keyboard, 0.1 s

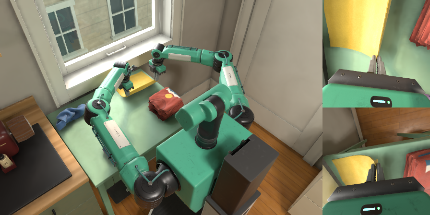R -25 1078 1234, -7 100 -1, 64 4 -76, 5. L -198 1075 1096, 5 99 9, 64 4 -77, 4. Base. Camera 1912, 0 74 67, 100 -1 0

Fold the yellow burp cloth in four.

R> a3 r17 s2 i1 j1 L> a3 r17 s2 i1 j1 x4
